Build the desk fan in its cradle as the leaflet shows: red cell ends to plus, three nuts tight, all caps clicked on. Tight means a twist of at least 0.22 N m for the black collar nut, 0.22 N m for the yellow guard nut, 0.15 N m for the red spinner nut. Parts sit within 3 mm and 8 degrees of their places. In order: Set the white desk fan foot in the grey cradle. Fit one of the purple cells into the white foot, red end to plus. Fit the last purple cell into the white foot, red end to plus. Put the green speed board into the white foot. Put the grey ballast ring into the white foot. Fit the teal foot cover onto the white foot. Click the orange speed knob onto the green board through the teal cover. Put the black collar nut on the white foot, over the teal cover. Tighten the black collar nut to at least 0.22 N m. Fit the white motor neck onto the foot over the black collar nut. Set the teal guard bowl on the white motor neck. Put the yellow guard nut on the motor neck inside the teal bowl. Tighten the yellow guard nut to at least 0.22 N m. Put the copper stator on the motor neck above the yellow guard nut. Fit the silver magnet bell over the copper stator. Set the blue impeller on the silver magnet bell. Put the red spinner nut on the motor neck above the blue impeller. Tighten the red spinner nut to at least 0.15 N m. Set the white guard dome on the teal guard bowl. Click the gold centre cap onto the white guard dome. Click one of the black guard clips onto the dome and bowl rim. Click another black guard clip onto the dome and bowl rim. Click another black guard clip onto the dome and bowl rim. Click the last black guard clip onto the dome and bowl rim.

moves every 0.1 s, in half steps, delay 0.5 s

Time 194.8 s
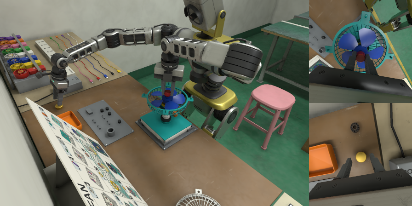C538 R379669469477596482437500578053e445607526 L516632437500600500598500479025e557563380

L500502500500610500500
L500502500500610500500
L498502501500610500500e492524496
L498502501500610500500
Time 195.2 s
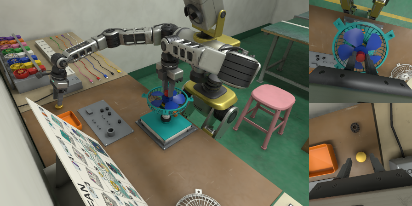C538 R379669469477596482437500578053e445607526 L516632437500600500551500414025e555568377

L498502501500610500500
L498502501500610500500
L498502501500610500500
L500502503500610500500e492524496
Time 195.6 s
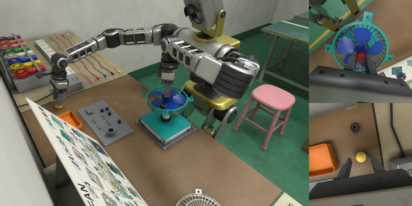C538 R379669469477596482437500578053e445607526 L516632437500600500484500401025e553575375

L501502502500610500500
L501502502500610500500
L501502502500610500500
L501502502500610500500e494520499
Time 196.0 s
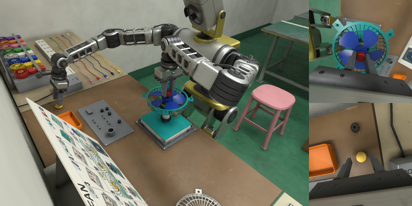C538 R379669468477596482437500578053e445607526 L516632437500600500412500452025e551580375

L501502502502610499500
L501502502502610499500
L501502502500610500500e499506498
L501502502500610500500e501490502
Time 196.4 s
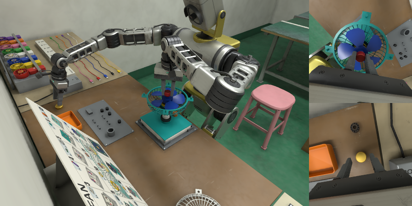C538 R379669469477596482438500578053e445607526 L516632437500600500404500529025e549585374

L501502502500608500500
L501500502500602500500
L501500502500592500500
L501500502500556500500
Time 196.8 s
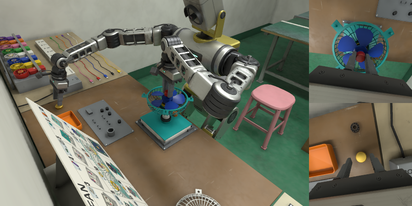C538 R379669469477596482437500578053e445607526 L515632437500600500446500584025e548590374

L501500502500522500500
hold
hold
L500500500500498500514e504486499
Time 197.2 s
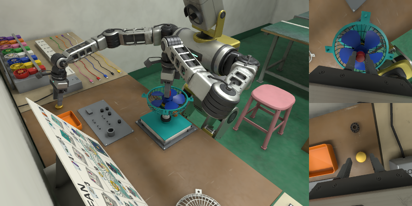C538 R379670469477596482437500578053e445607526 L515632437500600500529500596025e548591374

L500500500500494500509e507476500
L500500500500466500500e512468496
L500500500500434500500
L500500500500406500500
